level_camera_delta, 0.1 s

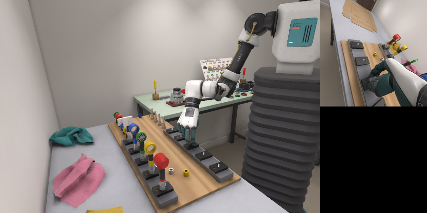R 117 396 671, 1 100 0, -38 0 -93, 14, tips 14 30 124, 24 57 126, 6 60 125, -10 42 56, -22 42 51. Base. Camera 459, -1 34 94, 100 4 0

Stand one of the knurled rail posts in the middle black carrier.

R499500500500559501487t502514496i498492497m500493497r500500500l500500500 B500500500
